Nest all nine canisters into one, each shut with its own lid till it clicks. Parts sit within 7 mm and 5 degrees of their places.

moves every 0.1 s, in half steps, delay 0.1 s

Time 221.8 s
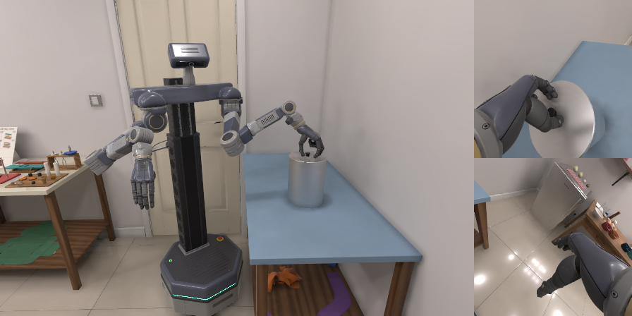C519 R416609457500600500525500403096t515488623i521606624m504606625r487607622l472604602e344591511 L580594526501600500407501537045t514488623i523430625m506425625r490459566l479461560e490578526

L502496501t501486500i500503500m500506499r500500497l500500498
L502492501t502476498i499508499m500510498l500500497
Lt502478498i499509499m500509498r500500497
Lt500502502i500496501m500497502r499500500l501500500
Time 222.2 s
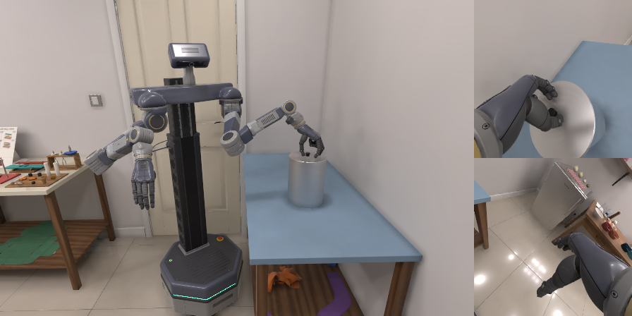C519 R416609457500600500525500403096t515488623i521606624m504606625r487607622l472604602e344591511 L580593526501600500407500537034t515479623i523430624m506429624r490459564l479461558e491578526

Lt499509502r500500502l500500502
Lt498511502r500500502
Lt500504500m500498500r500500502
Lt500501500l500500501
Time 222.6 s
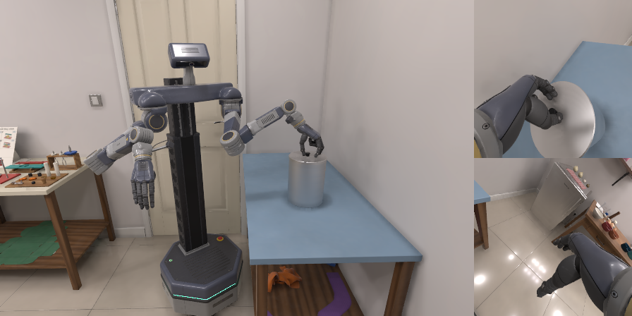C519 R416609457500600500525500403096t515488623i521606624m504606625r487607622l472604602e344591511 L580593526501600500407501537038t515481625i523427625m507427626r490460565l479461559e491578526

Lt500499500
L499502502t500499500
hold
hold
L501492503t500501500i500498500m500498500
